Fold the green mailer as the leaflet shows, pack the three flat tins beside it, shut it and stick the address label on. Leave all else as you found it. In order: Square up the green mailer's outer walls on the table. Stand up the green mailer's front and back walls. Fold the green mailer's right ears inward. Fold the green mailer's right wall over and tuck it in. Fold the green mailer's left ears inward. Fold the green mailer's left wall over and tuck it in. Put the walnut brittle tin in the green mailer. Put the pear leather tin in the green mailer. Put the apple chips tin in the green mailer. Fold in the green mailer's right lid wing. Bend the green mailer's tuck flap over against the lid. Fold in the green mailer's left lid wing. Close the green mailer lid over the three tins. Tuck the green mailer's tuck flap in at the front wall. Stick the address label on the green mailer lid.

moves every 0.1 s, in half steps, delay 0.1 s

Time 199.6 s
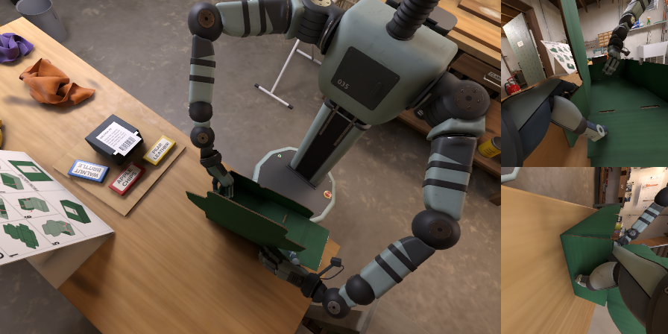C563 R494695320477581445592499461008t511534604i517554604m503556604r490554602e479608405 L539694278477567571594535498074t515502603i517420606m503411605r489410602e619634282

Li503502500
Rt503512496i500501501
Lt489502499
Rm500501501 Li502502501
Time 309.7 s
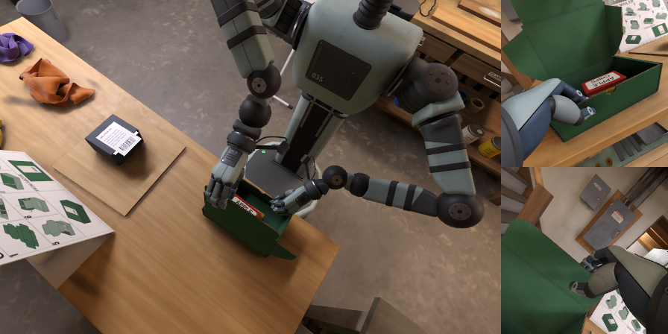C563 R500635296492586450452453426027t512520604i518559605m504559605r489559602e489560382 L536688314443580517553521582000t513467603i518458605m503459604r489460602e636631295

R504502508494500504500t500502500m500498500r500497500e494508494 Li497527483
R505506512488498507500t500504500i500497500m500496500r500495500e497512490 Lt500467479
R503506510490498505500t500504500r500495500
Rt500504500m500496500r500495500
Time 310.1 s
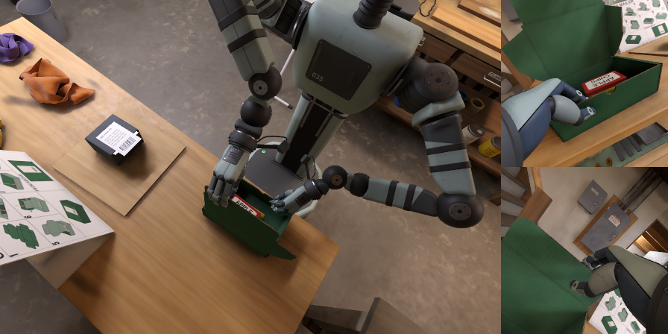C563 R501636297490583446454448428023t512522604i518558605m504557605r489556602e488561381 L536688314442580517553521582000t513467603i518458605m503459604r489460602e636631295

R502498502t500504500i500497500m500496500r500495500
Rm500496500r500495500
Rt500503500i500497500m500496500r500495500
R500500502498500502500t500504500i500497500m500496500r500495500
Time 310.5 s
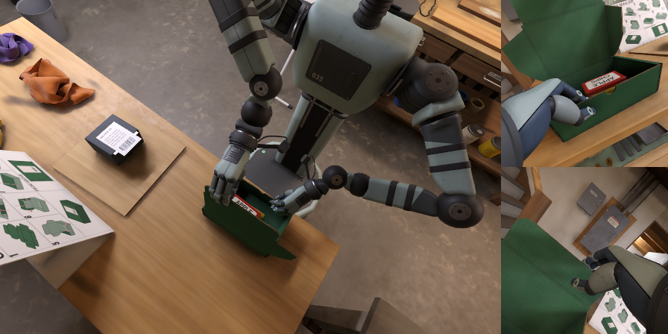C563 R501636297490583445454447429014t513526604i518554605m504551605r489550602e489562381 L536688314442580517553521582000t513467603i518458605m503459604r489460602e636631295

R500502506488500509500t500504500i500497500m500496500r500494500
R502504508477500515500t500504500i500497500m500496500r500494500
R503506510471500519500t500504500i500497500m500496500
R508506508471500519500t500504500i500497500m500496500r500498499
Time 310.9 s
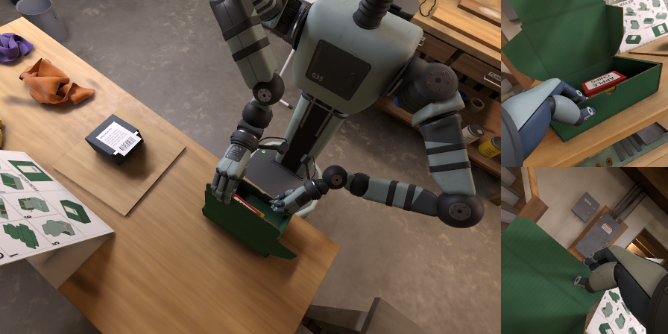C563 R501636298484575436458436435007t513530604i518551605m504547605r489545603e490563378 L536688314442580517553521582000t513467603i518458605m503459604r489460602e636631295

R512508505473498517500t500499500m500496500e438644461
R506508502475498515500t501505499m500499500e415666488
R494508504475502517500t503517494i499492497m500497498r501497499e435636509
R494510504471502519500t504527487i499486494m500494496r501496498e474580503
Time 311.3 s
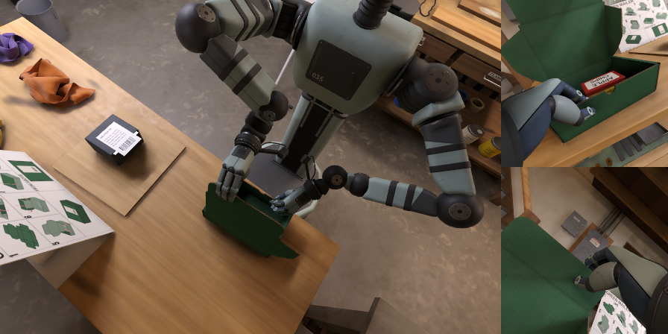C563 R502636298477560423467421448005t512530605i518551605m504545606r489545602e480587371 L536688314443580517553521582000t513467603i518458605m503459604r489461602e636631295

R496512504469502520500t504529484i499483492m500493495r501494498e500546492
R498512504469502520500t504529485m501492496r501494497e513524483
R498514506477502513500i499485495m501492496e513514485 Lt500467480r502508495
R499518510494500502500i499486495e504504492
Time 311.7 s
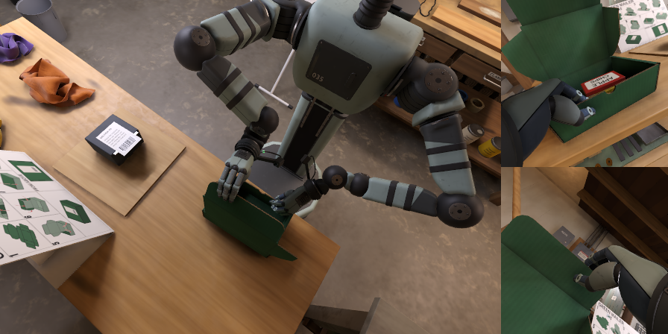C563 R502638299469539413479408466000t513533604i517548604m504545605r489545602e478599371 L536688314442580517553521582000t513467603i518458605m503459604r489461602e636631295

R501520512512500493500t503527486e498492504
R498520508523502485500t503525487m500490495e494478510
R496522504529502481500
R494524500531502480500t502521489i501485494m501488493r501492496
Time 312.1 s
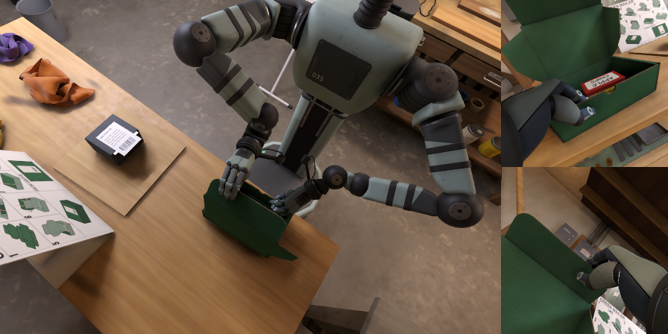C563 R503640300472548417474413459000t513538602i516548604m503547606r489547603e477597371 L536688314442580517553521582000t513467603i518458605m503459604r489461602e636631295

R494526500529502481500 Li497528483r503509495
hold
hold
Rt502522488i499489495r501493497
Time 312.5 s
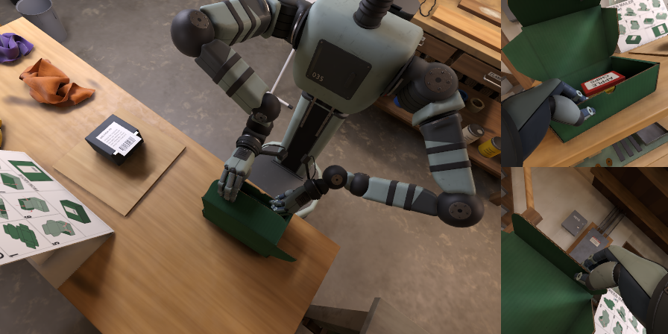C563 R503642301476561425466422447000t513536603i518546604m505547605r489547602e477593373 L536688314442580517553521582000t513467603i518458605m503459604r488461602e636631295

R496512502 Lr504510495
hold
R498512502506500496500t501514494i500494498m499493497r501496499
R502516504510500493500t500502500i501500500m500499500r500499500
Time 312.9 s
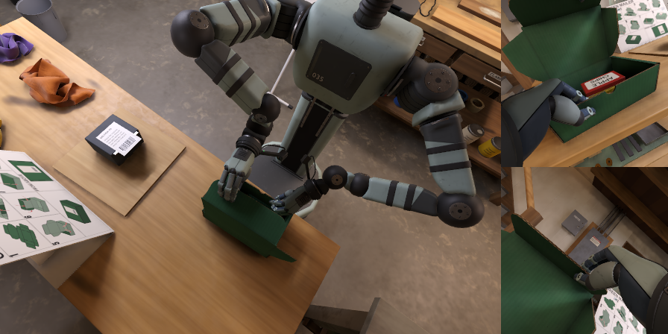C563 R503643301477562425466422447000t513536604i517545604m505546605r489547602e477593373 L536688314442580517553521582000t513467603i518458605m503459604r490461602e636631295

R508518504515500489500t500499500i501501500m500501500r500501500 Lr502508495
R510518503519498489500
R510520501517498489500i500501500m500500499r500500499
R510524499510498493500t501500499i500501500m500499499r500500499 Lt500467481r499505496
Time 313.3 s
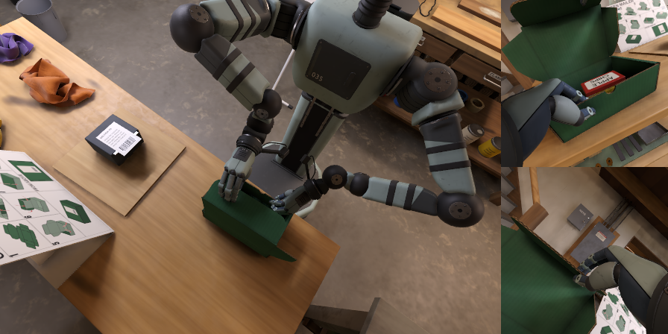C563 R504644301481570431463430439005t512532604i518548604m505551606r489551603e478588374 L536688314443580516553521582000t513467603i518458605m503459604r492460602e636631295

R510534499508498494500t501498499i500504500m501502499r500502499
R508540498t501491499i500509500m500505499r500506499
R504546494t501488500i500513501m499506499r501507499
R499544488t501489500i500513501m498503499r501504499 Lr502507496
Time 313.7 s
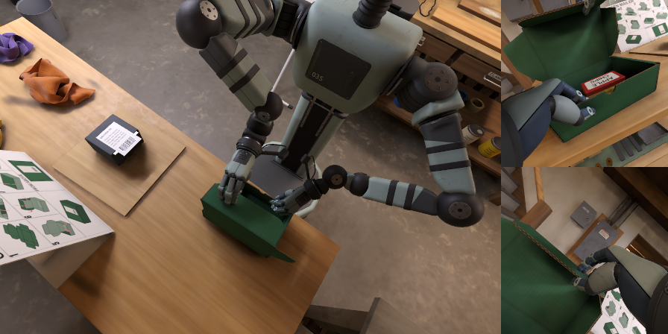C563 R505648301482571432462431438020t513525604i517555604m506560606r488560602e481586372 L536688314442580517553521582000t513467603i518458605m503459604r489460601e636631295

R495538482t501492500i500505501m497499499r502500499
R491532480t500497500i500499500m498499499r501500500
R485526477t499501500i500495500m499495500r500497500 Li497528482r501506497
R483522477t499503501
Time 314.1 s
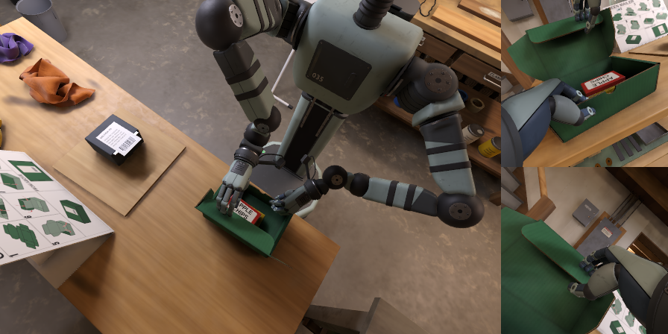C563 R503656297483572433462432437034t513516604i517561605m503565605r490562602e494579364 L536688314442580517553521582000t513467603i518458605m503459604r491460601e636631295

R483520477
R483520477t500502500m500495500
R489512485t501509498i500495499m500498500
R500500504t500501500i501500500m500497501
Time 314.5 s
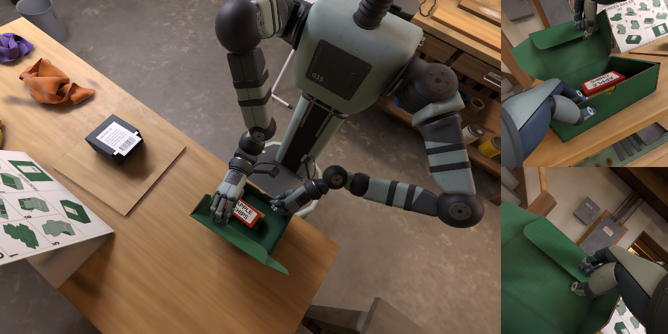C563 R500659292483572433462433437026t513520604i517558605m504560605r489560602e502577361 L536688314442580517553521582000t513468603i518458605m503459604r491460601e636631295

R509490520i500501500m500498501
R513484527
R515482527
R515478527
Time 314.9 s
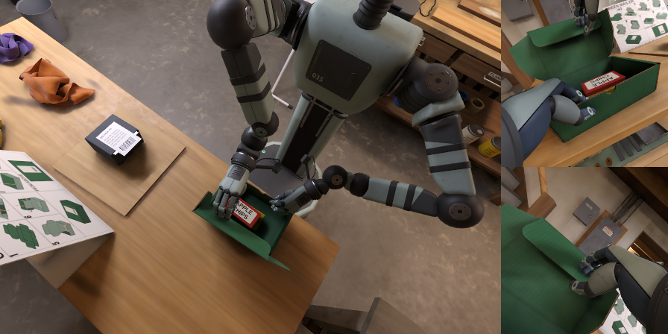C563 R503656296483573433462433436026t513520605i518559605m504558605r489559602e497577363 L536688314442580517553521582000t513468603i518458605m503459604r491460601e636631295

R511474523
R509470518m500501500 Lr500505497
R507466514
R503464510
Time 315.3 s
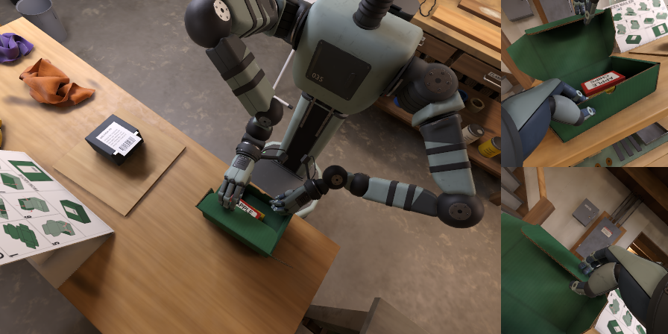C563 R505650300484573433461433436026t513520605i518559605m504558605r489559602e486582369 L536688314442580517553521582000t513468603i518458605m503459604r490460601e636631295

R502468506m499501500e473512519
Rm500501500
hold
hold
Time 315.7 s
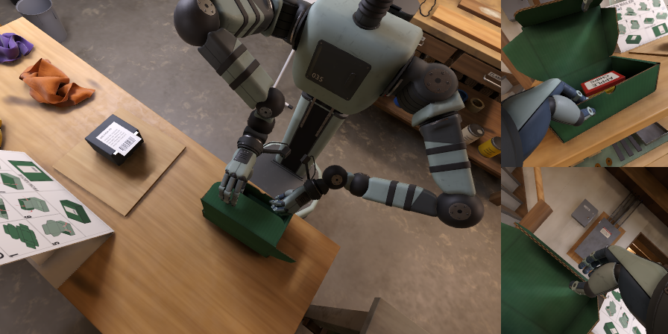C563 R505645301484573434461433436027t513520605i518559605m503559605r489559602e480585373 L536688314442580517553521582000t513468603i518458605m503459604r490460601e636631295

hold
hold
hold
R500498504
hold
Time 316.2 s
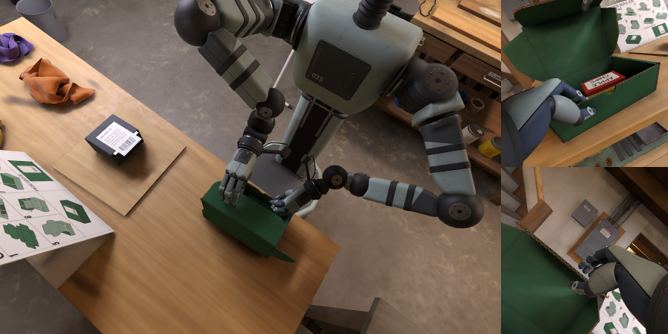C563 R505645301483573433461433437027t513520605i518559605m504559605r489559602e480585373 L536688314442580517553521582000t513468603i518458605m503459604r490460601e636631295

hold
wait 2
Re479524511
Re465534522
Re452540534
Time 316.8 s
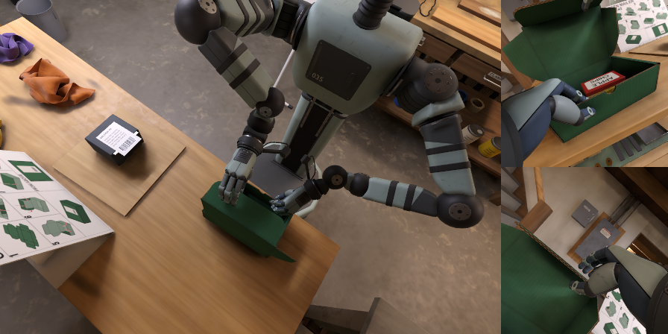C563 R505645301484573433461433436027t513520605i518559605m504559605r489559602e480584373 L536688314442580517553521582000t513468603i518458605m503459604r490460601e636631295

Re440546545
Re460526536 L502516506498500496500
Re481504519 Lt506465477i497525486m501510494r501504498
R504500502e485502517
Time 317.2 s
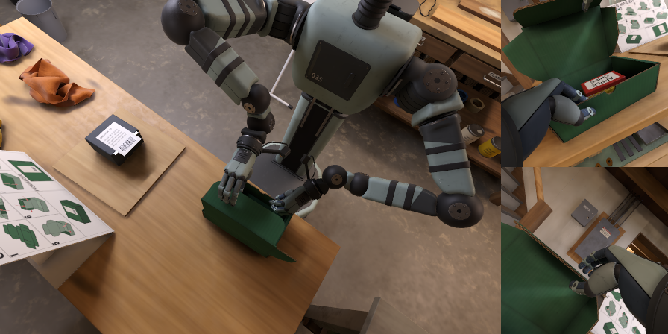C563 R505645301483573433461433437027t513520605i518559605m504559605r489559602e472591380 L536688314442580516553521582000t513468603i518458605m503459604r490460601e636631295

Re487500515 L502516504
hold
Re490502509
hold
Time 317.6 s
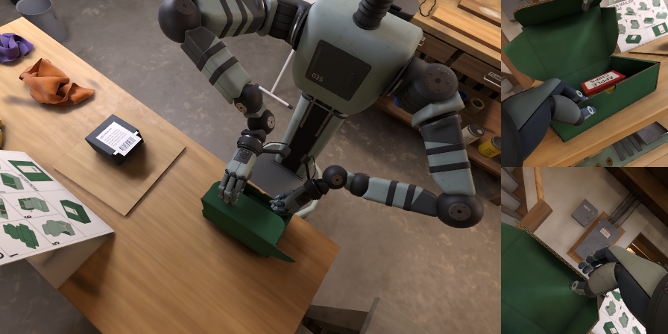C563 R506645301483573433462433437027t513520605i518559605m504559605r489559602e468592384 L536688314443580516553521582000t514467603i518458606m504459604r490460601e636631295

hold
Re494506504
hold
R509498518t500502500r500498501e498504502 L500512504t501481491i498514494m500506497r500502499
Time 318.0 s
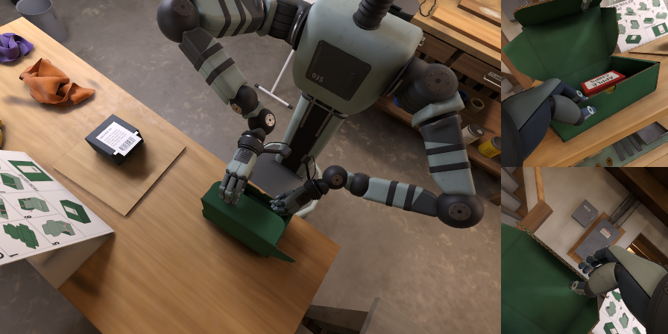C563 R505645301483573433461433436027t513520605i518559605m504559605r489559602e467594386 L536688314443580517553521582000t514467603i518458606m504459604r490460601e636631295

R528492547500500498500t500508498i500496499m500498499e498496506 L500508504t499500500i500499500m500501500r500501500
R535510566505496488500t500502500i500499500m500499500r500499500e502480502 L500506504500498498500t500501500m500499500r500499500
R529548568513492471500t500505499i500498500m500499500r500499500e497488512 L500502504
R523574559518486459500t500505499i500498500m500499500r500498499e500482508 L500496504t500500499i500499500m500499499r500498500
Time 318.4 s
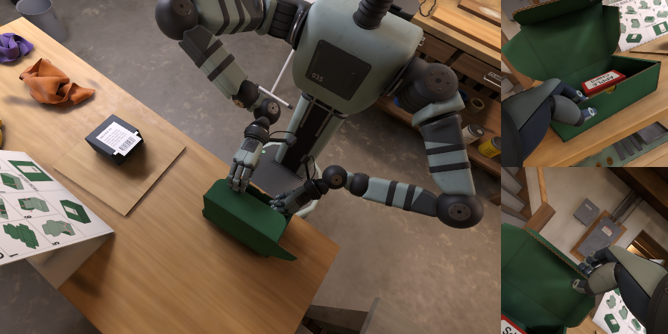C563 R511647311489575435459437434021t513524604i518557605m504558605r489558602e467593386 L536688314443581516553521582000t514470604i518457606m504458605r490459602e636631295

R517590551522484453500i500497499m500498499r500499500e516464491 L500492504500498500500m500499500r500498500
R514592547522486451500t500496500i500500501m500499500r500499500e513482487 L500490502t500503499i500493500m500495500r500494500
R512592547522486453500t500494501i500501500e492524504 L500490500498498500500t499508501i500485499m500489501r500490500
R508592542518488459500e477556515 L500486500498498500500t499513501i499483498m499487501r500487500
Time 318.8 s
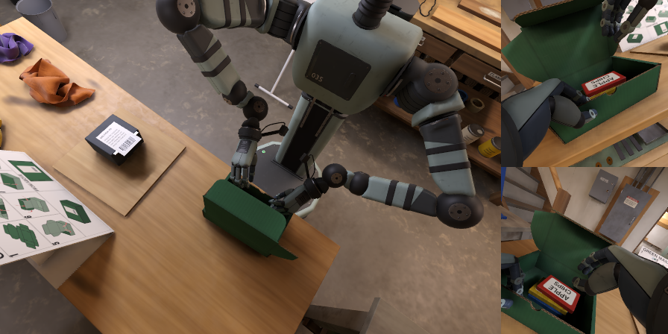C563 R516665321523583449449465421018t513526603i517556605m504557605r489557602e469588386 L536687314443581516552520583005t514472603i518455606m504455604r490455602e636630295

R503580526511492475500e482564509 L498478502500498500500t499514501i500485499m499486500r500486501
R503568512505496488500e494566496 L500462500t499512500i500489500m499487500r500490501
R504558504 L504436494502500500500t500511500i500490501m500487500r500488500
R504546504 L513424475506500504500t500511500i500490500m500488500r500488500
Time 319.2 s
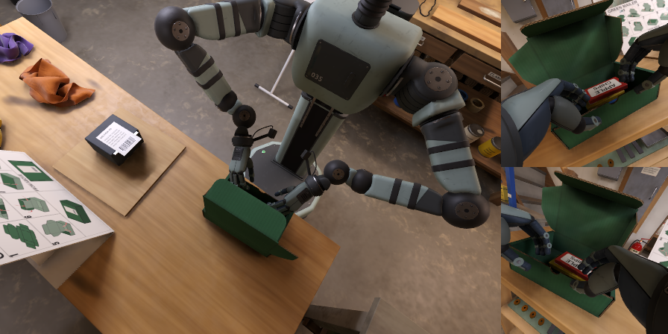C563 R517683326539581456449479417022t513522604i518556605m504557605r489557602e466603386 L536678313443581515551520583039t513488604i518436605m504437605r490439602e637624294

R502526502 L529442437514500507500t500510500i500490500m500489500r500487500
L541468410522502509500t500506500r500490500
L545480398525502511500t500502500
L545484394525502511500t500499500r500498500e559484529
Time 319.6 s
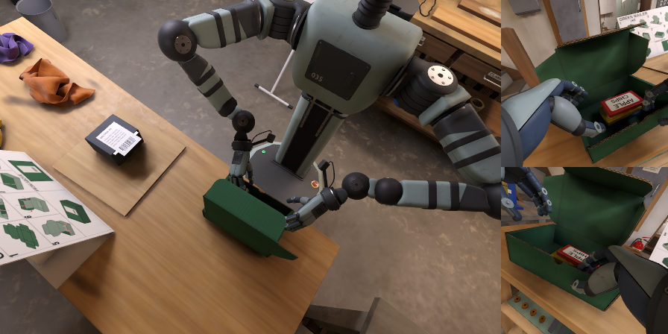C563 R517686326539581456449479417022t513522604i518556605m504557605r489557602e466607386 L543669296438574526551512585058t513497604i518426605m504426605r490426602e652612297

L543484396523502511500
L541484402523502511500
L534484414520502509500
L527490437516502507500
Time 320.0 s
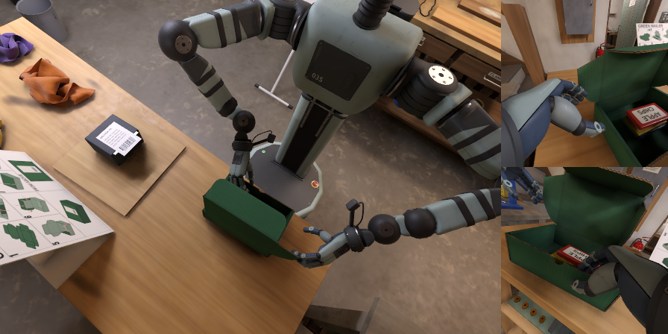C563 R517686326539581456449479417022t513522604i518556605m504557605r489557602e466607386 L550666277434565537551503586058t513496604i518426605m504426605r490425602e659610301

L514494469
hold
hold
hold
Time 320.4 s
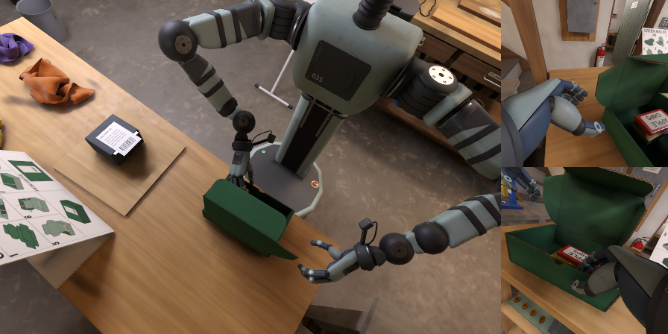C563 R517686326539581456449479417022t513522604i518556605m504557605r489557602e466607386 L553665271433561541552500586058t513496604i518426605m504426605r490425602e659610301

L500498504
L498498504
L498498504
hold
hold
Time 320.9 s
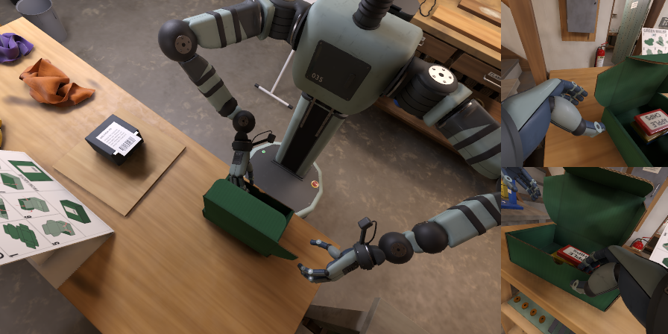C563 R517686326539581456449479417022t513522604i518556605m504557605r489557602e466607386 L553665271433561541552500586058t513496604i518426605m504426605r490425602e659610301

Rt500501500i500501500r500499500 L485498479
Rt500504500i500497500m500496500r500495500 L470498450
Rt500505500 L457498430
Rm500495500r500495500 L454498426
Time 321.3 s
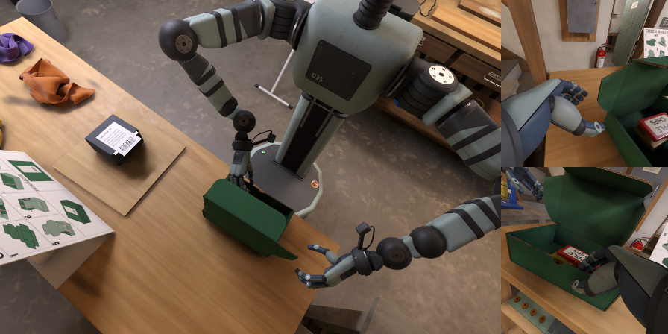C563 R517686326539581456449479417019t513524604i518556605m504556605r489555602e466607386 L549665264433561541552500585058t513496604i518426605m504426605r490425602e651610297

Rt500504500i500497500m500495500r500495500 L449496441498500500500
Rt500504500i500497500m500495500r500495500 L448496465
Rt500499500i500497500m500495500r500495500 L452496498e455512486
Ri500497500m500495500r500494500 L459498520
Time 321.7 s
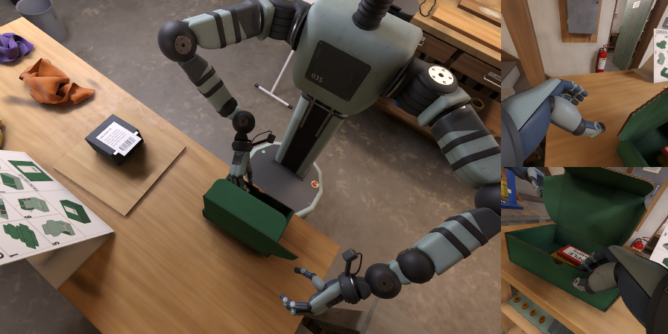C563 R517686326539581456449479417010t513528605i517552605m504550605r489549602e466607386 L538665253433561541552500585058t513496604i518426605m504426605r490425602e639611292

Ri500497501m500495500r500494500 L477498521
R502500504i500497500m500495500 L492498510
R502506504i500496500m500496500
R502512506i500494500m500497500
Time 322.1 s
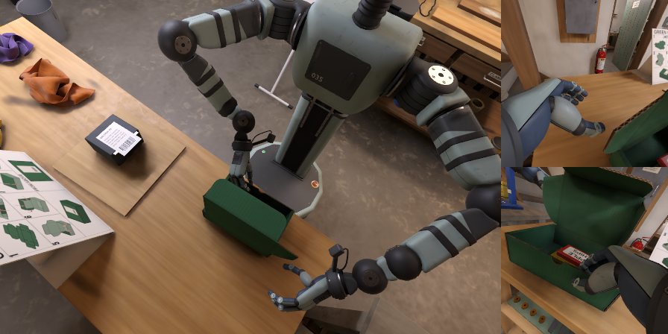C563 R517686326539581456449479417008t513526604i517549606m504545605r489543602e466607386 L533665256433562541552500585058t513496604i518426605m504426605r490425602e638611292

R504514506
R504512506500498500500t500501500i500496500
R504508506t501511497i500495497m500497498r500496500
Rt503525490i499488493m500493496r500499500
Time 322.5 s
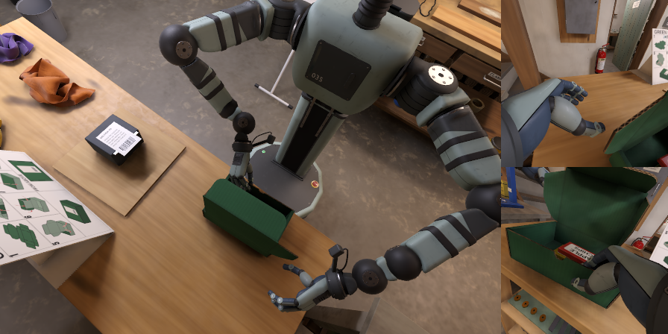C563 R518689327539581456449479416004t513526604i518544606m504542606r489542602e466610385 L533665256433562541552500585058t513496604i518426605m504426605r490425602e638611292

R500500504t505535480i498481488m501489493r500497500
Rt505535479i498480488m501489493r502493496
R500500502i498479488m502488493
R500510502m502487493r502492496
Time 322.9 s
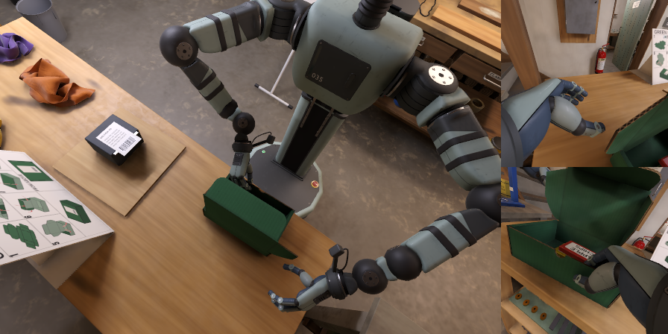C563 R518690327539581457450480416000t514533603i518542604m503541605r489540603e466610385 L533665256433562541552500585058t513496604i518426605m504426605r490425602e638611292

R500518502r501494497
R502520504
hold
Rt504534478m501489493r502494497
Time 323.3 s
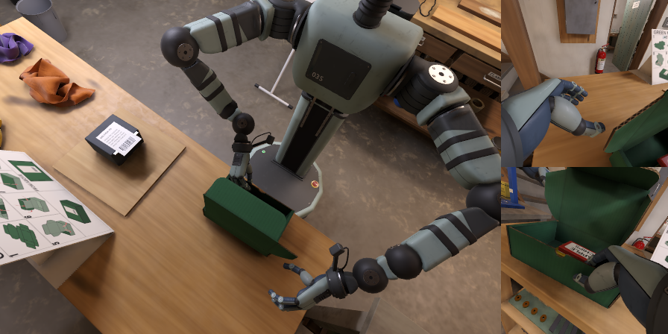C563 R518690327539580455449478417000t514533603i518542604m503541605r489539602e466612385 L534664257433562541552500585058t513496604i518426605m504426605r490425602e637611292

hold
L500500502t500498500i500502500m500501500r500501500
R502518504 L507500518t500495500i500503500r500502500
L516502539t500489500i500506500m500503500
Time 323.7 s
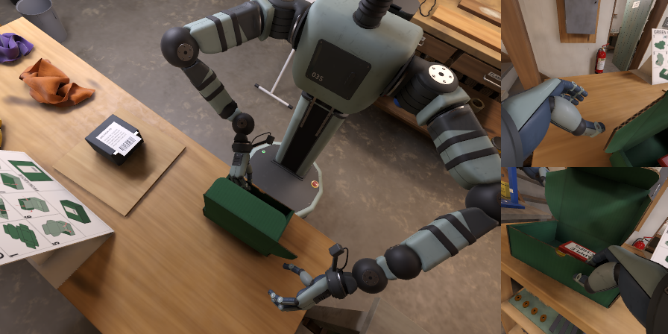C563 R518690327540580455449478416000t515533603i518542604m504541605r489539602e466612385 L533665257433562541552500585056t513495604i518427605m504426605r490426602e638611292

L522504549500502500500t500499500i500501500m500502500
L520506549
L516510549t500506500
L510512549t500506500
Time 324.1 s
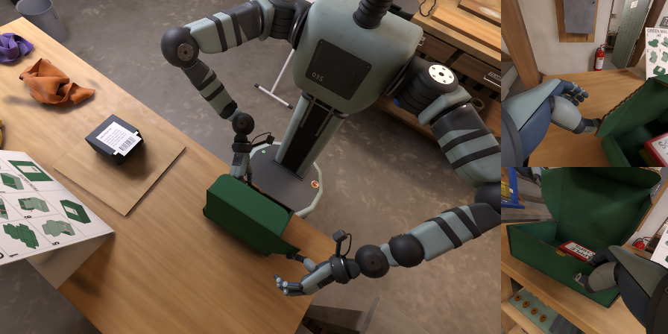C563 R518690327539580455449478416000t515533602i518542605m504541605r489539602e466612385 L537666265433562541552500585048t513490604i518429605m504428605r490427602e644611294

L498508548
L484502545t501507500
L472496537
L465492526t502508500
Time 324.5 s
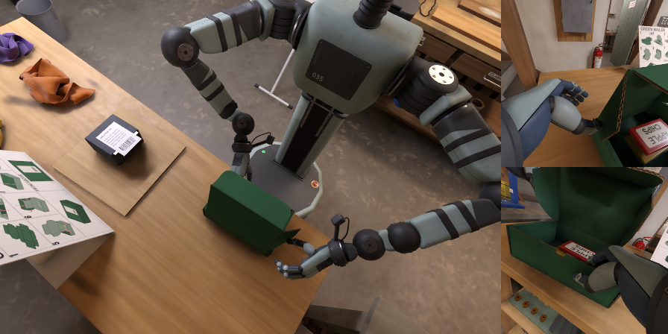C563 R518690327539580455449478416000t515533602i518542605m504541605r489539602e466612385 L537667274433562541552500585050t511490604i518429605m504428605r490427602e646611295

L461488516
L463488510
L476492505t503502500
hold
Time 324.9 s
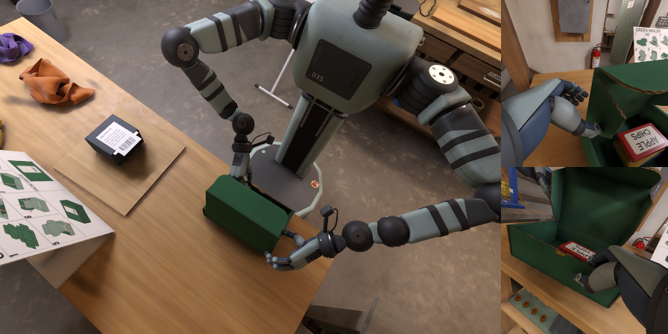C563 R518690327540580455449478416000t515533602i518543605m504541605r489539602e466612385 L531665278433562541553500585056t511497604i518429605m504428605r490427602e641611293

Lt504499501
Lt504498501
Lt503498500i500502500m500501500r500501500
L498500508t501496500i500506500m500505500r500505500
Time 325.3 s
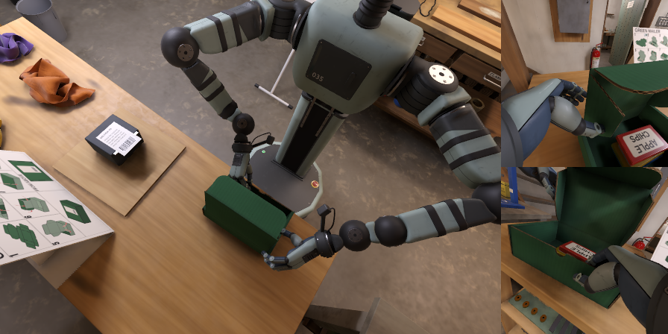C563 R518690326539580455449478417000t515533602i518543605m504541605r489539602e466612385 L530665278433562541553500585056t512497605i518429605m504428605r490427602e640611292

L495500512t501496500
L493502514502502500500t500495500i500505500m500505500r500505500
L493502512t501495500i500505500m500505500r500505500
L492502510t501495500i500505500m500505500r500505500
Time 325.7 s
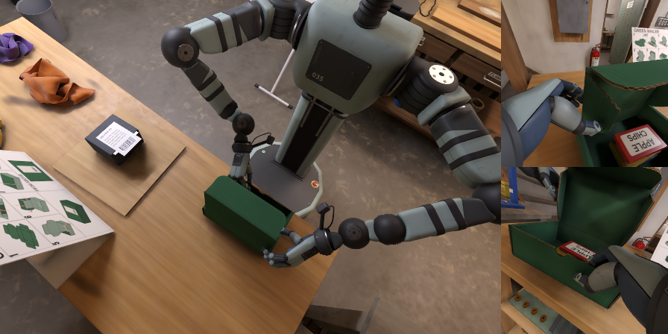C563 R518690326539580455449478417000t515533602i518543605m504541605r489539602e466612385 L529665280433561543554500584045t512492604i518435605m504433605r490432602e640611292

L492502510t501495500m500505500r500505500
L492502510t501495500i500504500m500505500r500505500e496510500
L490500507t501495500i500504500m500505500r500506500
L490500505t501501500i500504500m499500500r500506500
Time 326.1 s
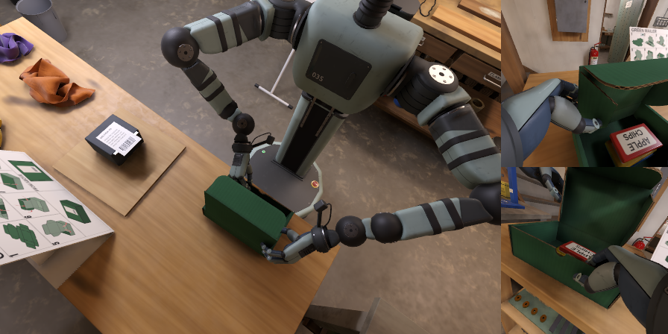C563 R518690326539580455449478417000t515533602i518543605m504541605r489539602e467612385 L527665282433561543554500584036t512487604i518439605m504439605r490438602e639612292

L488500507500502500500t501495500i500501500m500501500r500501500
L488498507t502488498i500503499m500502499r500502499
L490498507t502482497i500507498m500504499r500504499
L490498505r500504499
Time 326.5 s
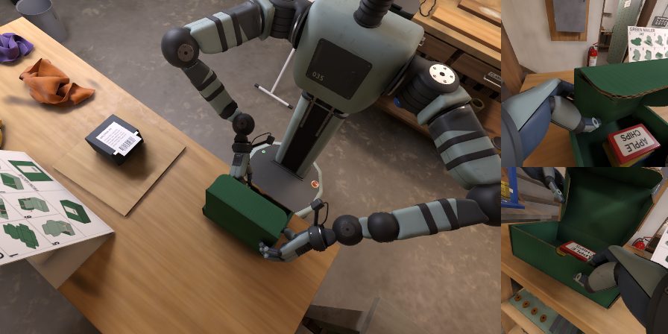C563 R518690326540580455449478417000t515533602i518543605m504541605r489539602e466612385 L526665282434561543554499584029t512483604i518442605m503440605r489440602e637612292

L490498505t501487497i500510498m500507498
L490496503i499510498m500507498r500504499
L492496504m500507499
L492496504t500493499i500508499r500501500
